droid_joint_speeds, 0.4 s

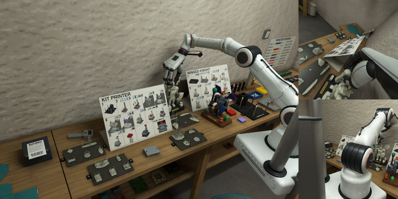R joints -22 54 45 5 102 -131, 659 377 242, 2 -1 -100, -44 90 -2, 20, tips 21 46 176, 34 86 178, 9 88 177, -14 60 80, -31 59 72. Torso joints 566. Base. Camera -536 864 853, 83 -23 -51, -23 -97 6

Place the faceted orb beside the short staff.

[0.00, -0.02, 0.06, 0.03, -0.06, 0.04, 0.96, 0.000, 0.000, 0.000, 0.000, 0.000, 0.000, 0.000, 0.000, 0.000, 0.000, 0.000, 0.000, 0.000, 0.000, 0.000, 0.000, 0.000, 0.000, 0.000]
